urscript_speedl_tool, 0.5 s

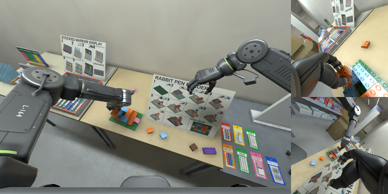R 221 370 319, 0 100 0, -100 0 7, 51, tips 13 8 105, 20 71 105, 6 71 105, -8 34 55, -18 33 50. L -182 614 393, 0 100 0, 90 0 -44, 26, tips 12 -19 105, 20 -57 105, 5 -58 105, -8 -36 47, -18 -35 43. Base. Head 0 52. Camera 702, 0 79 62, 100 0 0

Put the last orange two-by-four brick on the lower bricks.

speedl(in_tool([0.000, 0.001, 0.000, 0.00, 0.00, 0.00]), a=5) # right
rq_move(92) # right
set_thumb([0.000, 0.000, 0.000]) # right
set_index([0.000, 0.000, 0.000]) # right
set_middle([0.000, 0.000, 0.000]) # right
set_ring([0.000, 0.000, 0.000]) # right
set_little([0.000, 0.000, 0.000]) # right
speedl(in_tool([0.000, -0.001, 0.011, 0.00, 0.00, -0.02]), a=5) # left
rq_move(218) # left
set_thumb([0.000, 0.010, 0.004]) # left
set_index([0.001, -0.005, 0.001]) # left
set_middle([0.001, -0.006, 0.002]) # left
set_ring([0.000, 0.000, 0.000]) # left
set_little([0.000, 0.000, 0.000]) # left
set_base([0.000, 0.000, 0.000])
set_head([0.00, 0.00])
